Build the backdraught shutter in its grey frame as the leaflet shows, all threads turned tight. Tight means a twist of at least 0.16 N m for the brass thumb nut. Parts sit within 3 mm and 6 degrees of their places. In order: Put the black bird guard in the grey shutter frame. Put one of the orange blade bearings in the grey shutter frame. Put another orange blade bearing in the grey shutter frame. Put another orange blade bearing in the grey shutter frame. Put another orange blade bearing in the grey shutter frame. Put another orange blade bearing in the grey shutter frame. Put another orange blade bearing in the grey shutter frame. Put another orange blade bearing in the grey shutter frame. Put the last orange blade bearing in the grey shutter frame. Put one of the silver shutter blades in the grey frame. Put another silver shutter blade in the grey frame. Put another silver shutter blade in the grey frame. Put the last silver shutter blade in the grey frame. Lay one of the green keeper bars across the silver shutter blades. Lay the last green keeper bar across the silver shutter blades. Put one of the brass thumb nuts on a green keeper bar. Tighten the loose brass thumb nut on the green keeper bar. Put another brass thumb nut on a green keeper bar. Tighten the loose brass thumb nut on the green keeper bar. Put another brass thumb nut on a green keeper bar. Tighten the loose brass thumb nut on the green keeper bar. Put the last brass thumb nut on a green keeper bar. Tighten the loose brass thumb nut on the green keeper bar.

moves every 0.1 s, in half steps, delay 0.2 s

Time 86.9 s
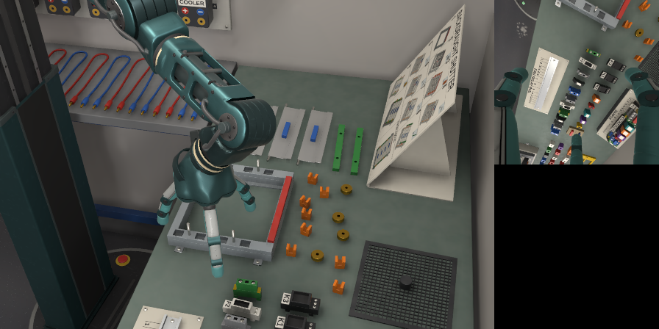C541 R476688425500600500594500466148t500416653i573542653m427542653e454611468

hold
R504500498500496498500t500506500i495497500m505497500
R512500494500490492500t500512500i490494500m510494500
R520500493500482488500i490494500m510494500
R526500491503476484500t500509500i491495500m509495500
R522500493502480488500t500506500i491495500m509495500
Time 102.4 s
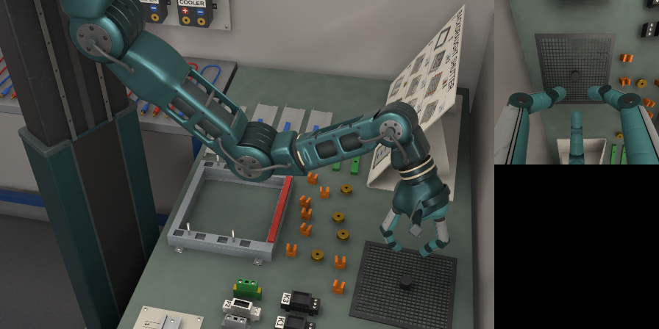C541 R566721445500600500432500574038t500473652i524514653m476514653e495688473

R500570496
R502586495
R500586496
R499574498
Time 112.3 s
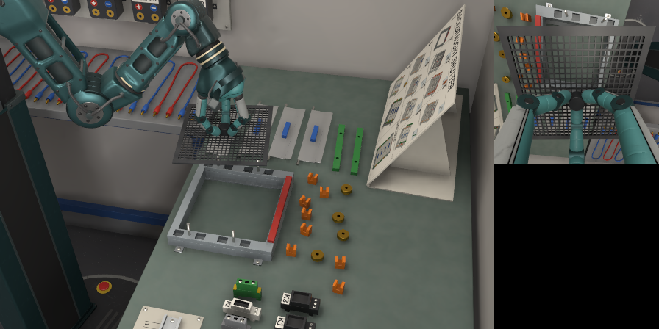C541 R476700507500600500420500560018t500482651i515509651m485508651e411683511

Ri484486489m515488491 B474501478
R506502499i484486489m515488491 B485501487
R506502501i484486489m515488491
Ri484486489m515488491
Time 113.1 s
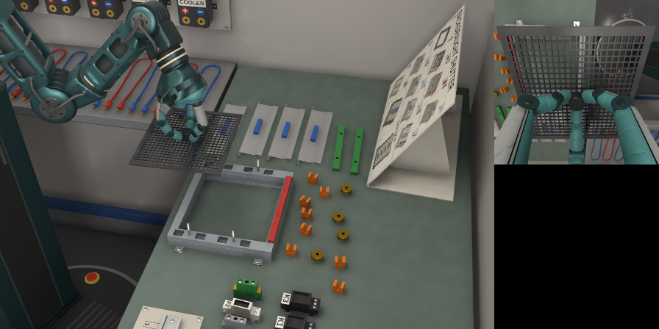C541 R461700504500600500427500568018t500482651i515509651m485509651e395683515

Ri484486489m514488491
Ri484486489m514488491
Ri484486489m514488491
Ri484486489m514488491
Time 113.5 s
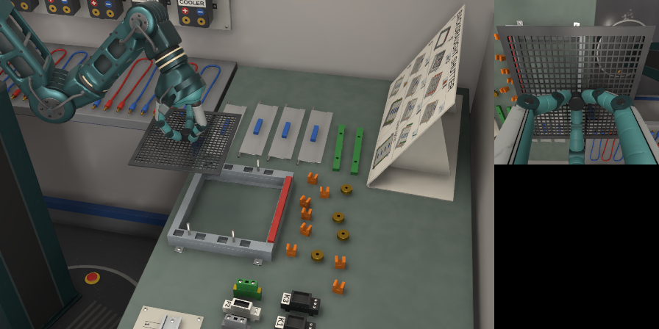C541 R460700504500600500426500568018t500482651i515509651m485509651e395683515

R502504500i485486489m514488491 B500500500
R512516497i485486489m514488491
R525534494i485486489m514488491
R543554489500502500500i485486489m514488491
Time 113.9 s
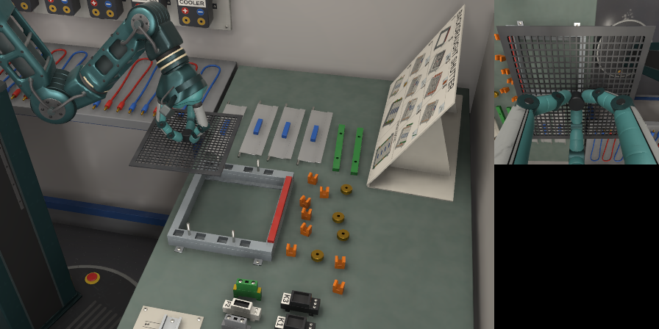C541 R461700503500600500426500568018t500482651i515509651m485509651e395683515

R554566486i485486489m514488491
R559572487502502500500i485486489m514488491
R557574488i485486489m514488491
R555574488500502498500i485486489m514488491
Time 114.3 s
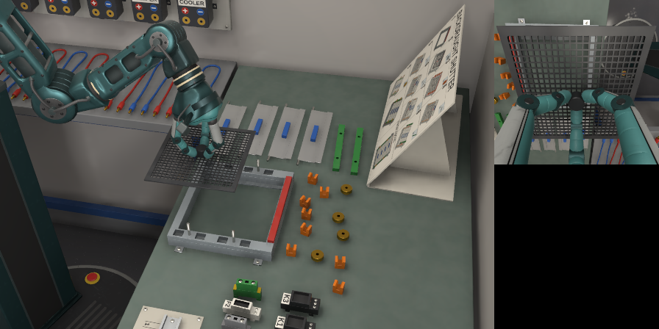C541 R469711501499600500427500568018t500482651i515509651m485509651e397682514

R549570489500502498500i485486489m514488491
R531562493i485486489m514488491
R511552495i485486489m514488491
R502542500i485486489m514488491
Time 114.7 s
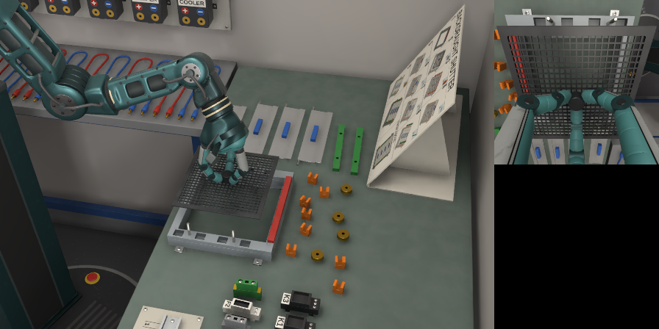C541 R480727499499600501428499569018t500482651i515509651m485509651e403679513

R500532500i485486490m514488491
R500516500i485486490m514488491
Ri485485490m514488491
Ri485485489m514488491
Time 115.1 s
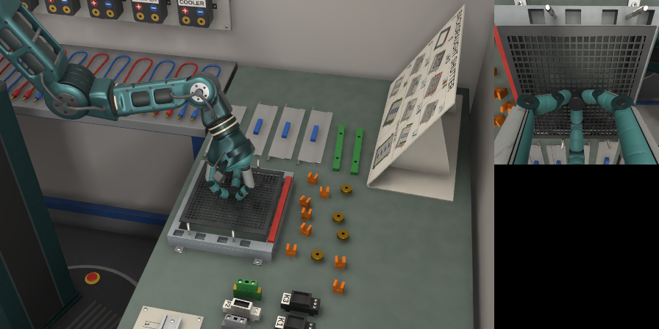C541 R482737498499600501428499569018t500482651i515509651m485509651e404679513

Ri485485489m514488491
R498502500i485485489m514488491
R496512501502502498500i485485489m514488491
R496522501i485485489m514488491
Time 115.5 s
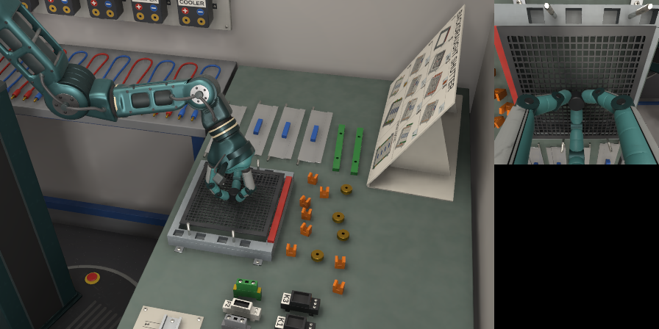C541 R482738498500600501428499569018t500482651i515509651m485509651e404679513

R498528498i485485489m514488491
R500528498i485485489m514488491
R500526500i485485489m514488491
R500522500i485485489m514488491
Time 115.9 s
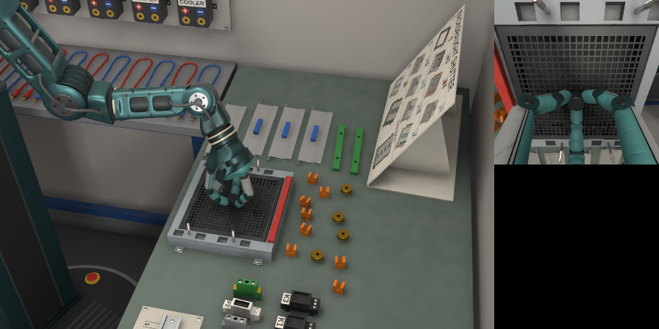C541 R481743498501600501428499570018t500482651i515509651m485509651e403679513

R500516500i485485489m514488491
R500510500i485485489m514488491
Ri485485489m514488491
Ri485485489m514488491
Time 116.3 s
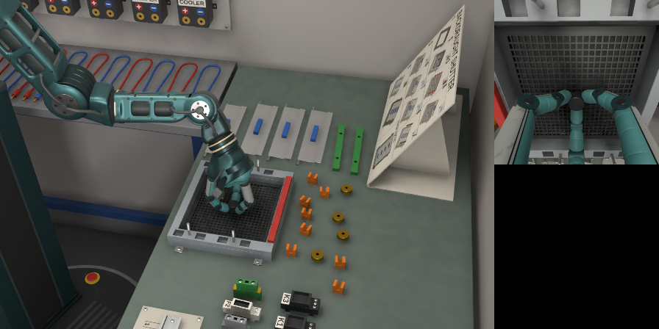C541 R482747498501600501428499570018t500482651i515509651m485509651e403679513

Ri485485490m514488491
Ri485485490m514488492
Rt500510496i490490494m509492495
Rt500502499i498498499m502498499
Rt500499500i501500500m499500500
Rt500499500i501501500m499501500
Rt500498500i501501500m499501500
Rt500498500i502501500m498501500
Rt500494500i505503500m494503500
Ri505503500
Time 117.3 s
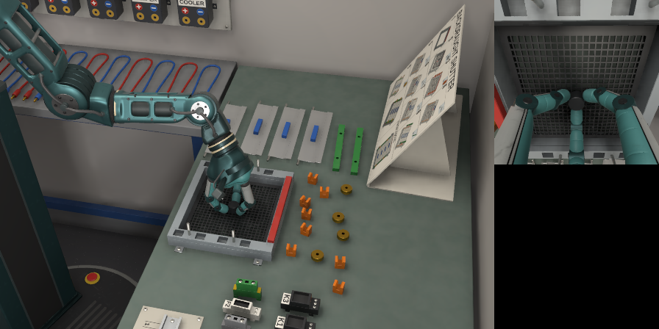C541 R482748498501600501428500570023t500480651i517510652m483510652e403679513

hold
Rt500498501
R500494500
R500474500i501501501
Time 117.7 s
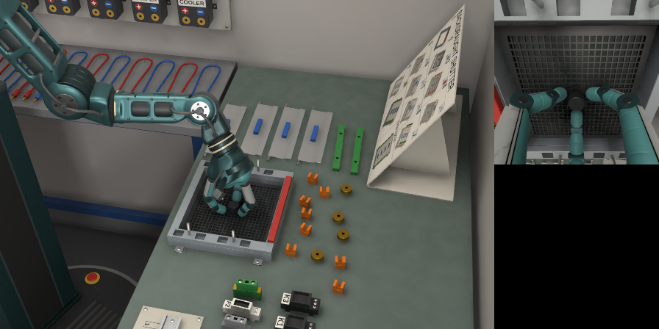C541 R482748498501600501428500570034t500474652i522513652m478513652e403679513

R500448502500502500500m499501500
R501422504500504500500
R504416507500510500500
R509444514500522502500
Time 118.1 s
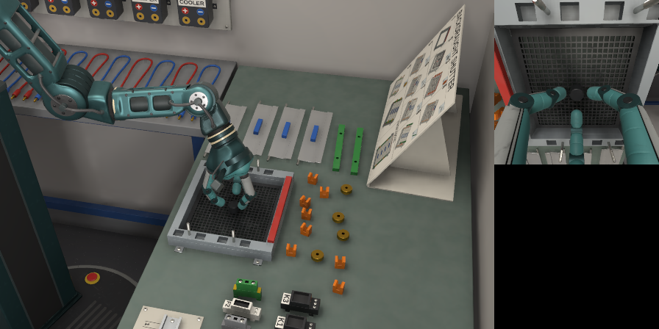C541 R482740498501600501429500571036t500473652i523513653m477513652e403679513

R513476522500532502500
R514494526498536502500
R516500525498538500500
R514500526498536500500
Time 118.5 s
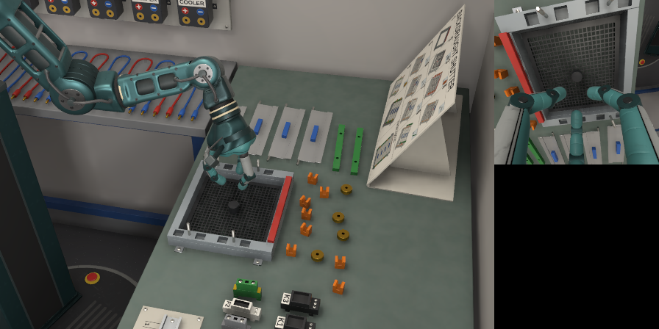C541 R484729502501600501443499582037t500473652i523513653m477513652e406677514

R511500522500532500500
R508500517500524500500
R506500511500516502500
hold
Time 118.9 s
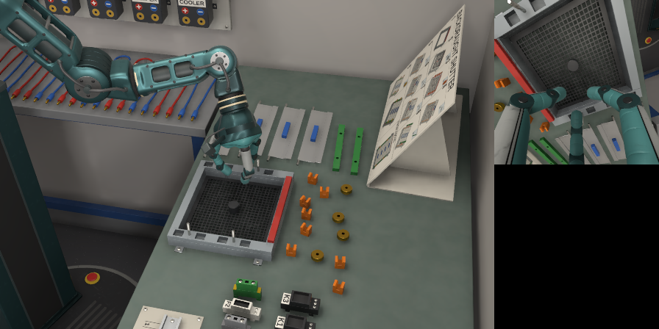C541 R486729507501600500466500594037t500473652i523513653m477513652e413673518

hold
R498500498500500500500
R500494500
R500486500e500488500
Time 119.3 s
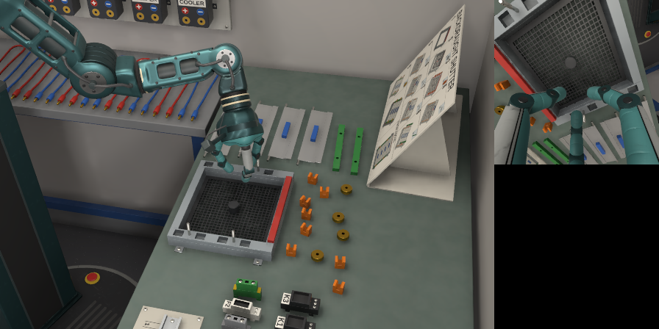C541 R487729508500600500470500596037t500473652i523513653m477513652e416671519

R500482500e500480500
R500490500e498486500
hold
hold
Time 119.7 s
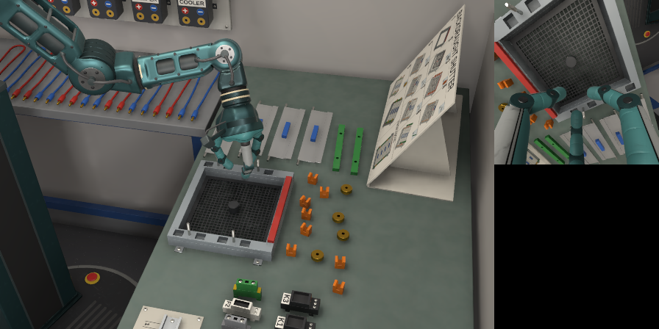C541 R487727508500600500471500596037t500473652i523513653m477513652e416669519

hold
hold
B505500498
B515500494
R502500498 B528500489
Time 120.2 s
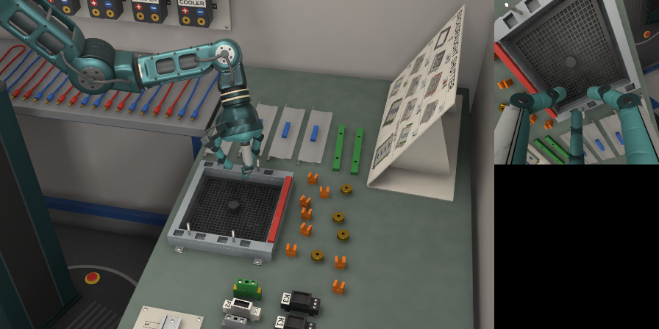C541 R487727508500600500471500596037t500473652i523513653m477513652e416668519

B540499484
B550499479
B556499478
R503502495 B561499477
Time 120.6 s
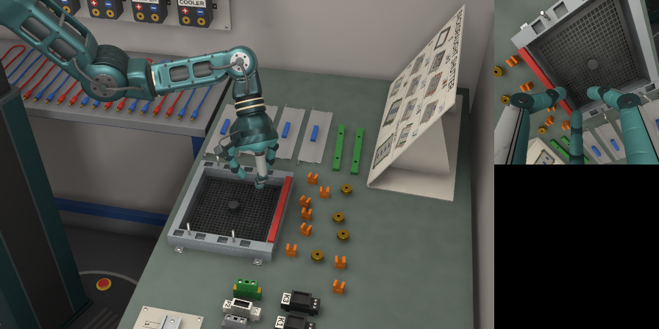C541 R497726496501600500474500597037t500474652i523513653m477513652e424669511

B563498476
B563498476
B559499479
B553499482
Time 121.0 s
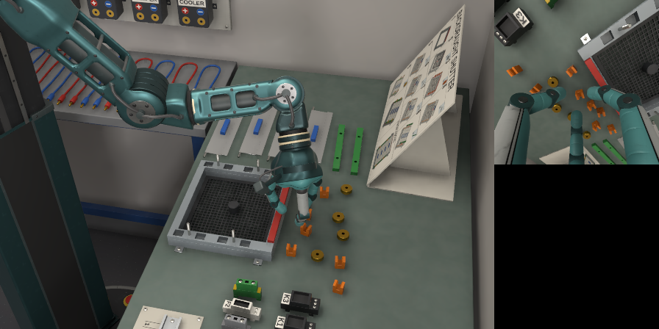C541 R516727469500600500481500598037t500474652i523513653m477513652e444668490

R499498503 B545499483
B535499487
R496496506 B523499492
B511500497
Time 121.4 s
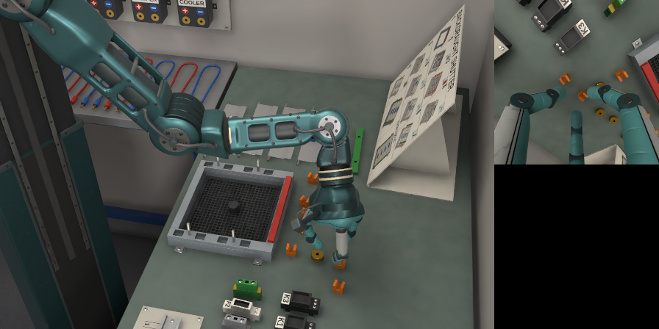C541 R531727446500600501487499599037t500474652i523513653m477513652e461668470

hold
hold
hold
hold
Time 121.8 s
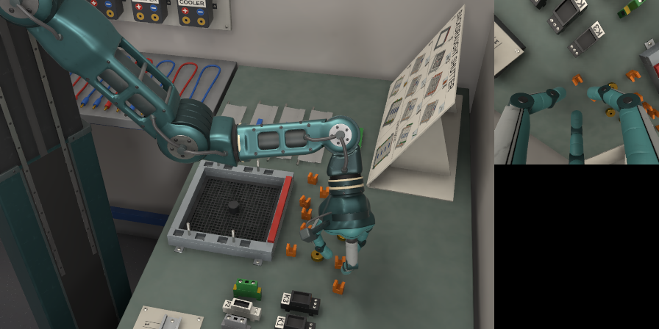C541 R534727442500600500487500599037t500474652i523513653m477513652e466668465

hold
hold
hold
hold
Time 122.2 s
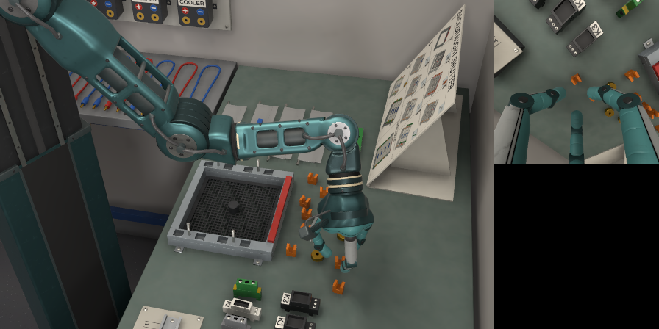C541 R534727442500600500487500599037t500474652i523513653m477513652e465668465

R494514502t500502500i498499499m501500500
R493534503i497498499m502499500
R493554503t500507498i490494496m508495497
R493564503t500501500i499500500m501500500
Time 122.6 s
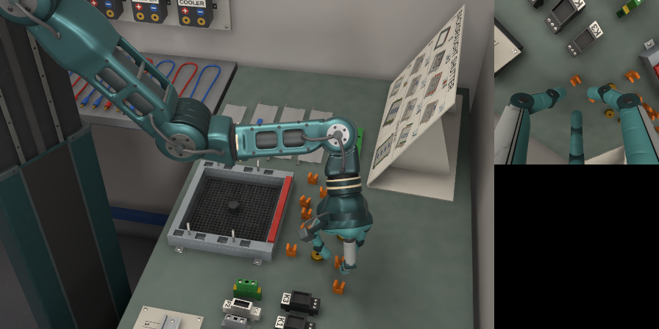C541 R533729443500600500487500599036t500474652i523513652m477513652e465669465

R494564502t500506498i493496498m507496498
R496556502t500498501i503502502m498501502
R500542500
R502528499
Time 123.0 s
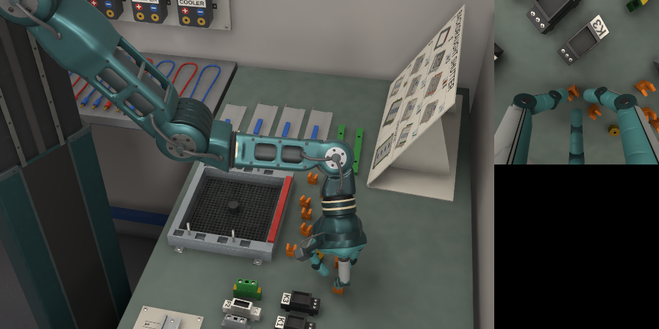C541 R532742443500600500487500599025t500479651i517510651m482511651e465669465

R501514497
hold
hold
hold
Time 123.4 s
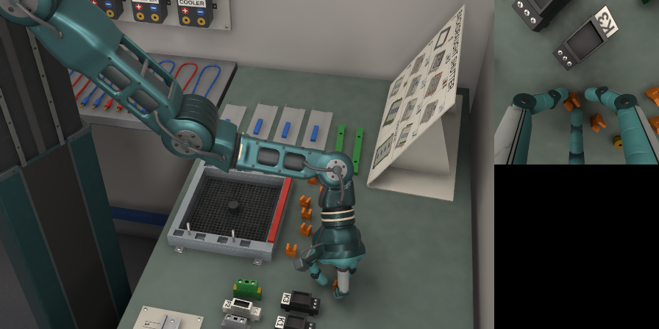C541 R532747443500600500487500599030t500477652i520511652m480512653e468667465

Rt500503500i498499500m503498500
Rt500508500i493496500m508496500
Rt500505500i497498500m504498500
Rt500504498i494496497m506497497
Rt500502500i498499500m502499500
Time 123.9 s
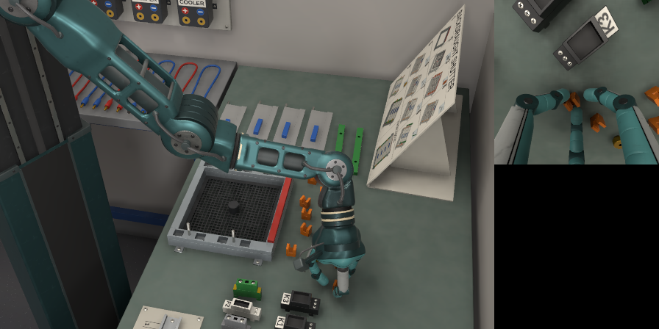C541 R532747443500600500487500599022t500481652i517510653m483510653e468667465

Rt500504500i496498500m504498500
Rt500498501m499501501
Ri497498501
Rt500503498i498499498m505497497
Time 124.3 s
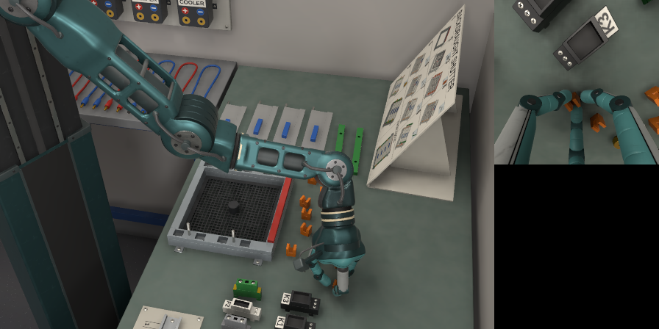C541 R532747443500600500487500599016t500483653i513508652m485508653e468667465

Rt500508497i494497496m509495495
R500496500t500507498i497498497m507496497
R500478500t500504499i499500500m504497499
R498456501
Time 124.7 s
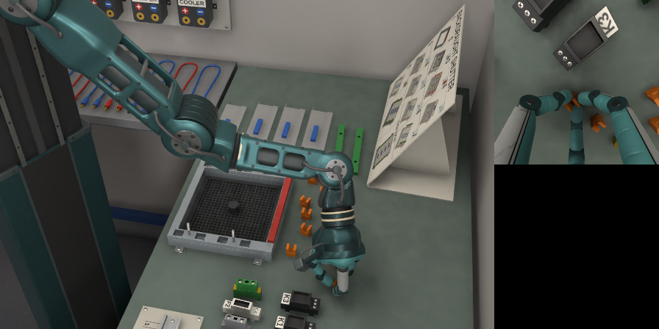C541 R532747443500600500487500599011t500484652i509505650m487508652e468667465

R496432502i499500500m506497498
R490416506500498500500i500500499
R464428523500494500500t500504498i499499499m506497497
R438452538501490502500t500505498m507496497
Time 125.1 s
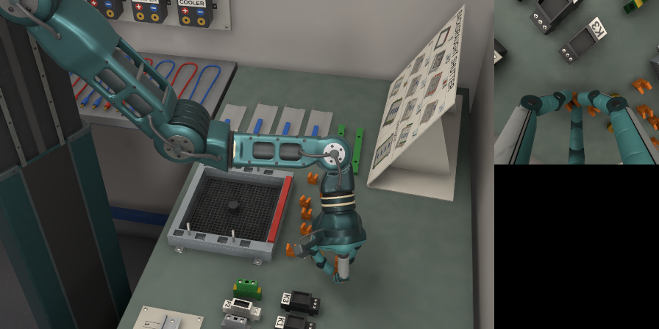C541 R531736443501600500487500599012t500484652i509505650m487508653e464669466

R419478551501488502500t500506497i498499499m507496496
R412494555501486502500t500507497i497498498m508495495
R408500555499484503500
R412502554498482501500
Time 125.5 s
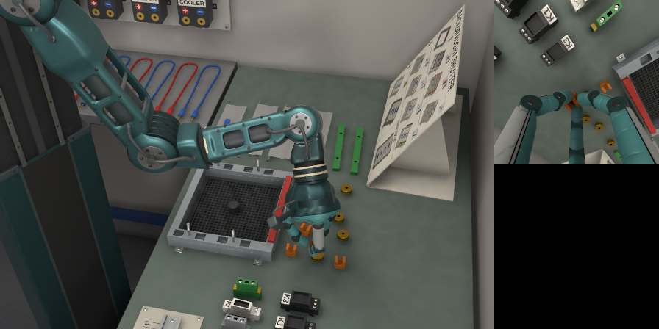C541 R517727452501600500480500598011t500484652i509505650m487507652e451677469

R415502552500482500500i498499499m508496496
R421502550503482501500
R438502538501486502500
R459502526501490502500
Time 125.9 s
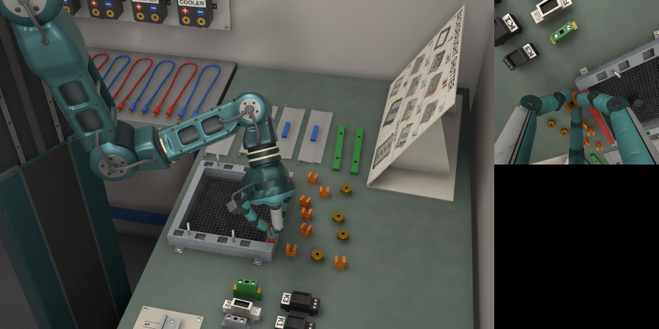C541 R499727463501600499467501594010t500484652i508505649m487507652e431684471

R481500512t500506498i499500500m506496497
R495500504t500505498i500500501m505497498
hold
hold
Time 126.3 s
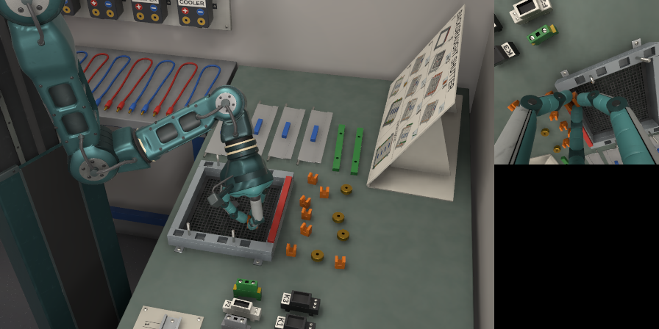C541 R491727468501600500461500592010t500484652i508505650m487507652e421685471

Rm506496497 B499500499
B490500491
B475500478
R494498502 B462501465
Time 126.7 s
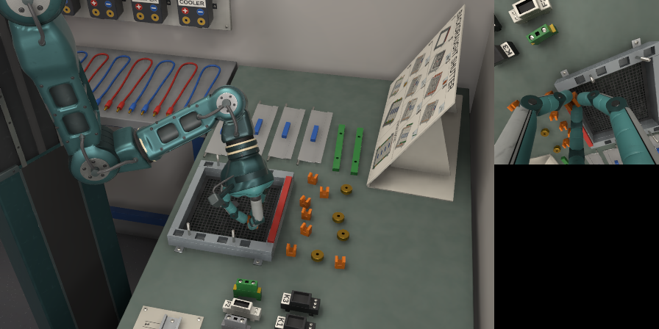C541 R491727468500600500462500592011t500484652i509505650m487508652e421685471

B456502460
Ri498499499 B461501464
B474501478
hold
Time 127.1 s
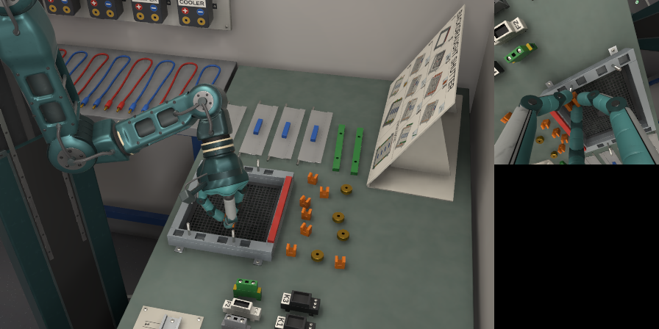C541 R477727471500600500471500596011t500484652i509505650m487508652e410685479

hold
hold
hold
hold
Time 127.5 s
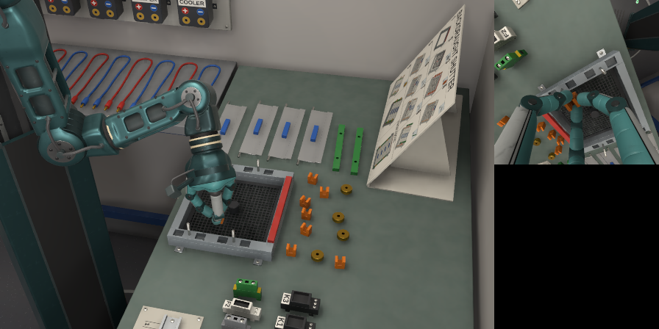C541 R474727472500600500474500597011t500484652i508505650m487508652e405685484

hold
hold
hold
hold
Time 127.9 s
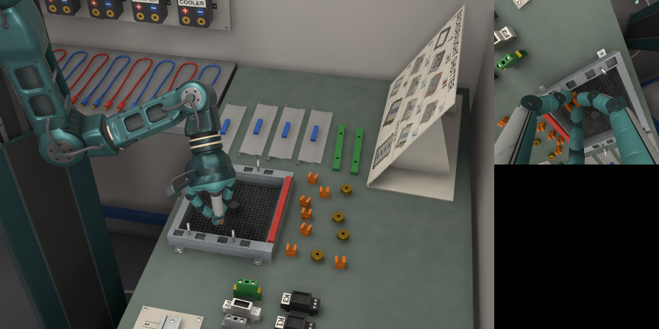C541 R473727472500600500474500597011t500484652i508505650m487508652e405685484

hold
R502514499
R503530498
R504540495
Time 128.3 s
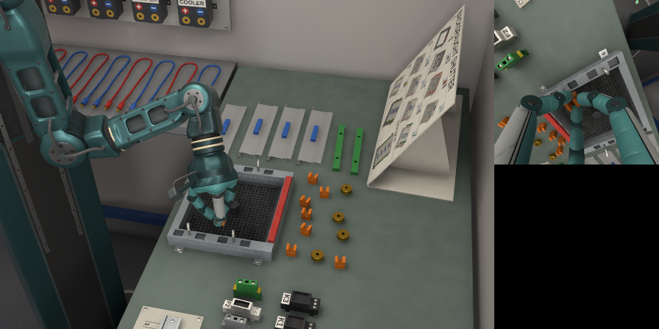C541 R474727472500600500474500597011t500484652i508505650m487508652e405685484

R502544496
R502540499
R502532499
R500518500
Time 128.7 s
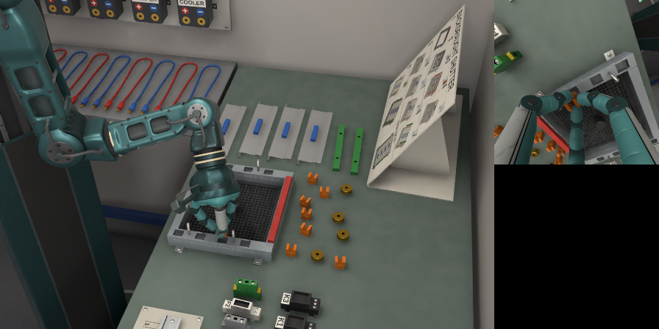C541 R475736471500600500474500597011t500484652i508505650m487508652e405685483

hold
hold
Ri498500499
hold
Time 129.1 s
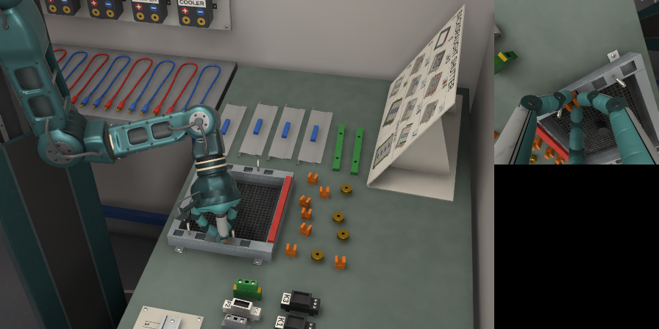C541 R475739471500600500474500597011t500484652i508505650m487508652e405685483

R498502501i498500499
R497506502i498500499
R497508502i498500499
R498506501i498500499
